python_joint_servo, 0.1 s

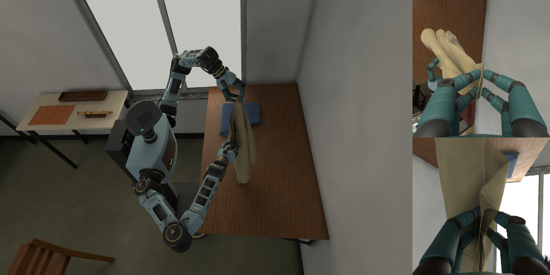R joints 107 53 -102 125 -78 17 85, 443 36 327, 29 88 -37, -95 30 -3, 0, tips 19 -4 132, 19 12 132, -19 8 133, -19 -7 132. L joints 155 30 -107 77 -56 85 48, 484 111 589, 56 -23 -79, 82 8 56, 0, tips 18 9 129, 19 -7 128, -19 -10 130, -19 5 129. Torso joints 688. Base. Camera 499 -617 1326, -16 57 -81, 99 9 -13
right.servo_j([1.872, 0.920, -1.774, 2.186, -1.360, 0.305, 1.489])
right.gripper.move(0.000)
right.move_thumb(0.019, -0.004, 0.132)
right.move_index(0.019, 0.012, 0.132)
right.move_middle(-0.019, 0.008, 0.133)
right.move_ring(-0.019, -0.007, 0.132)
left.servo_j([2.702, 0.529, -1.867, 1.338, -0.973, 1.490, 0.841])
left.gripper.move(0.000)
left.move_thumb(0.018, 0.009, 0.129)
left.move_index(0.019, -0.007, 0.128)
left.move_middle(-0.019, -0.010, 0.130)
left.move_ring(-0.019, 0.005, 0.129)
torso.move(0.688)
base.move(0.000, 0.000, 0.000)

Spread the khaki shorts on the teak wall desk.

right.servo_j([1.938, 0.997, -1.742, 2.207, -1.327, 0.449, 1.423])
right.move_thumb(0.019, 0.023, 0.114)
right.move_index(0.019, -0.027, 0.106)
right.move_middle(-0.019, -0.030, 0.105)
right.move_ring(-0.019, 0.029, 0.105)
left.servo_j([2.710, 0.525, -1.874, 1.350, -0.986, 1.494, 0.846])
left.move_thumb(0.018, -0.009, 0.119)
left.move_index(0.019, 0.021, 0.110)
left.move_middle(-0.019, 0.022, 0.109)
left.move_ring(-0.019, -0.021, 0.110)
